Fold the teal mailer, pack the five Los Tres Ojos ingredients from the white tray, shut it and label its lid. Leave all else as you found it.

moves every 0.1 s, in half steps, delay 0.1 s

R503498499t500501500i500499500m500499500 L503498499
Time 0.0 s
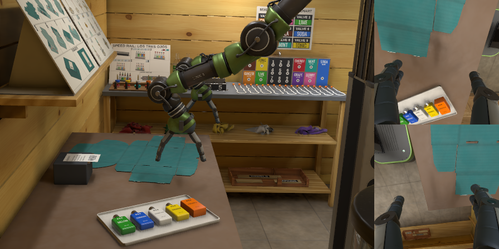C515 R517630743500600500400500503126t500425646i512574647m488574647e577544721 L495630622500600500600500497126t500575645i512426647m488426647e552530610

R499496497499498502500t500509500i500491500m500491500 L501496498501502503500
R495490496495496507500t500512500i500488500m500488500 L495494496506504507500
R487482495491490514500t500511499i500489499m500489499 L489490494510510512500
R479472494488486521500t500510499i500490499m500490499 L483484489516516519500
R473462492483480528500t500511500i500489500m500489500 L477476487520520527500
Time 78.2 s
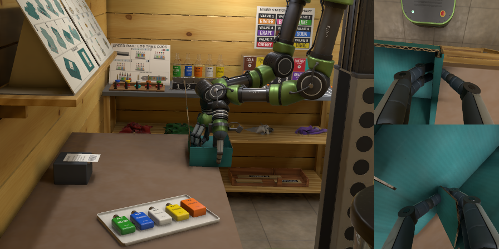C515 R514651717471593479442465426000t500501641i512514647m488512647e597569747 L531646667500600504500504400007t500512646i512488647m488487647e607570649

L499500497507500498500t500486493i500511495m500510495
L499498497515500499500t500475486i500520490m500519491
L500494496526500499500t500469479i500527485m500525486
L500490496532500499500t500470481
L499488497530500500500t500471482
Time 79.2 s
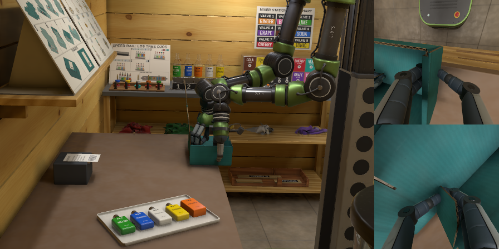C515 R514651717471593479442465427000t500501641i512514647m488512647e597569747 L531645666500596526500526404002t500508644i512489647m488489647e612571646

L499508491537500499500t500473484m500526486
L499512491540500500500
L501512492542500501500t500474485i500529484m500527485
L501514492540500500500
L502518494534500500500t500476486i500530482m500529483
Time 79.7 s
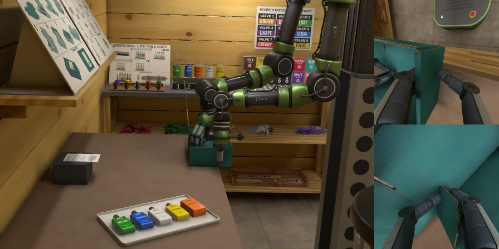C515 R514651717471593479442465427000t500501641i512514647m488512647e597569747 L531647666500587549500549413002t500507642i512488648m488487648e614571644

L501522496530500499500t500477487i500530483
L501524496528500500500t500477489i500530484m500529485
R502520501 L501526496529500498500t500474486i500529486m500528486
hold
L501524498526500499500
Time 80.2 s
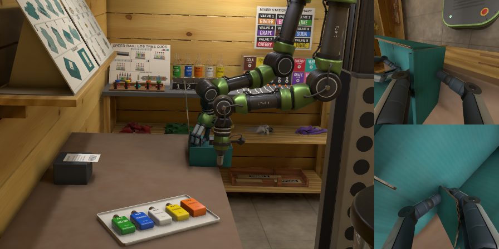C515 R514651717471593479442465427000t500501641i512515647m488512647e596569747 L531648665499581558500558419004t500506640i512485647m488484646e614571644

hold
hold
hold
L501518498520500499500t500482492i500524491m500523491
L501512498513500499500t500494498i500509498m500508498
L501504498503500497500t500501500i500499500m500499500
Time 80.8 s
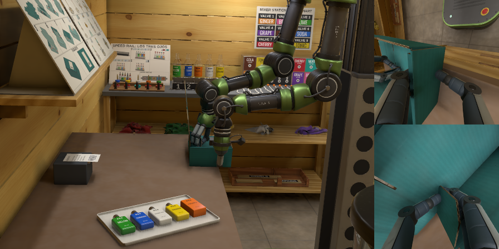C515 R514651717471593479442465427000t500501641i512515647m488512647e596569747 L531648665499582558500558418005t500506639i512484646m488484646e614571644

L500496500494500498500t500502500i500498500m500498500
L502492501489500500500t500504501i500498500m500498500
L502488501487500500500t500505501i500497500m500497500
Lt500516504i500490500m500491500
L499494502496500500500t500517505i500492500
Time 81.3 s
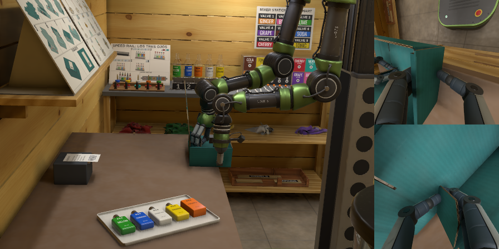C515 R514651717471593479442465426000t500501641i512514647m488512647e597569747 L531647665500586551501551414012t500509640i512480647m488480647e615571644

Lt500514504
Lt500508502
L499490502494500500500
L499476502484500498500
L499456504473500498500
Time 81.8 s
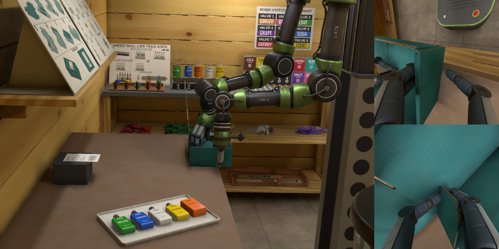C515 R514651717471593479442465426000t500501641i512514647m488512647e597569747 L531646665499587549500549413038t500528645i512472647m488472647e615571644

L498438506465500502500
L495420507470500506500
L494408511479500509500t500501501
L489414530495500513500
L482432555507502515500t500501500
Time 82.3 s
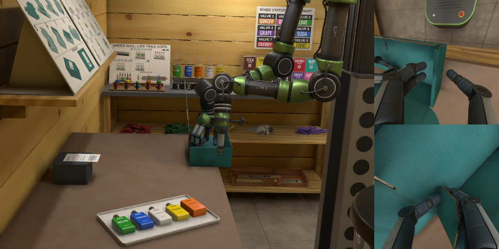C515 R514651717471593479442465426000t500501641i512514647m488512647e597569747 L531633666497595531500531405039t500528645i512472647m488472647e616571644

L476466581517502517500
L473498596522502515500
L469538595526504512500
L467568584524504509500
L468594563519502507500
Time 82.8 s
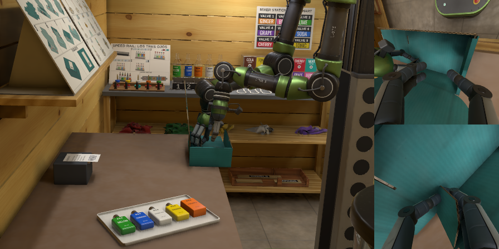C515 R514651717471593479442465426000t500501641i512514647m488512647e597569747 L526626681487591540495540408040t500529645i512472647m488472647e614571645

L469604544513502505500
L477596528
L484582513
L493558506
L497540501
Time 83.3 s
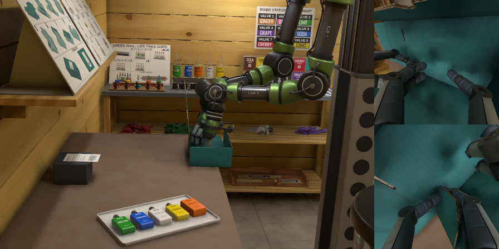C515 R514651717471593479442465426000t500501641i512514647m488512647e597569747 L520645691485586548492548412040t500529645i512472647m488472647e607570648

hold
L501522503
Lt500508504
Lt500510504
Lt500512505
Lt500513505
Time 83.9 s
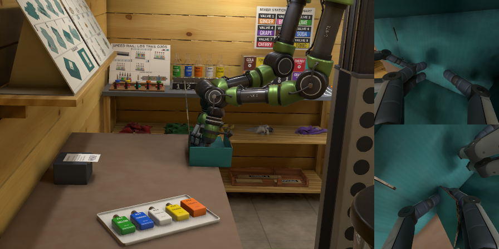C515 R514651717471593479442465426000t500501641i512514647m488512647e596569747 L519648690484587547492547412032t500522643i512472647m488472647e606570649

Rt500512493i500484494m500485494 Lt500515505
R502518501t500499500i500499500m500499500 Lt500516504
R502514501t500499500i500501500m500501500 Lt500517504
R500510500t500497500i500502500m500502500 Lt500518504
R501504498t500496500i500503500m500503499 Lt500519504
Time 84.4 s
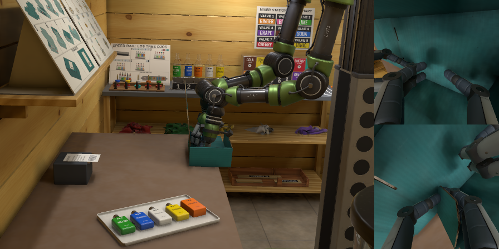C515 R515651717471593479442466426000t500500641i512516647m488514647e596569747 L519648691484587547492546412034t500523644i512472647m488472647e606570649

R499500497t500487502i500507500m500507499 Lt500520504
R498496499t500472504i500516500m500515499 Lt500522504
R497494501t500459504i500522499m500521500 Lt500523504
Rt500457503i500514500m500515501 Lt500524504
Rt500460501i500505500m500511500 Lt500525504
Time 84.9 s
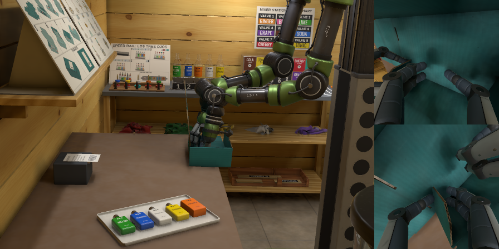C515 R514650716472594479442466426028t500483641i512531647m488526646e596569747 L519648691485587547492546412034t500524644i512472647m488472647e606570649

R500512504t500465500m500508500 L501524503503500499500t500525503
Rt500468500m500508500 Lt500526503
Rt500471501m500508500 Lt500527503
Rt500473501m500508500
Rt500473502m500509500 Lt500528502
